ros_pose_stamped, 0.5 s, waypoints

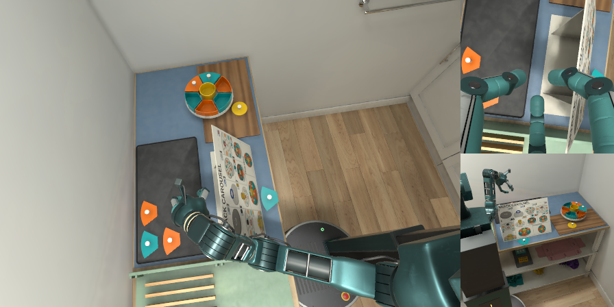R 547 -342 345, 0 -52 -85, -90 38 -23, 31, tips 0 -24 153, 21 12 152, -21 12 152. Base. Camera 425 -155 1117, -2 -37 -93, -97 21 -6
pose: {position: {x: 0.5473, y: -0.3420, z: 0.3451}, orientation: {x: 0.510, y: -0.817, z: 0.229, w: 0.145}}
gripper: {position: 0.0309}
thumb: {thumb_x: 0.0000, thumb_y: -0.0236, thumb_z: 0.1527}
index: {index_x: 0.0205, index_y: 0.0119, index_z: 0.1524}
middle: {middle_x: -0.0207, middle_y: 0.0120, middle_z: 0.1521}
base: {forward: 0.0000, left: 0.0000, turn_left: 0.000}

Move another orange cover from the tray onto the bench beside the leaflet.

pose: {position: {x: 0.6591, y: -0.2862, z: 0.1853}, orientation: {x: 0.589, y: -0.779, z: 0.191, w: 0.102}}
gripper: {position: 0.0310}
index: {index_x: 0.0210, index_y: 0.0114, index_z: 0.1524}
middle: {middle_x: -0.0209, middle_y: 0.0119, middle_z: 0.1520}
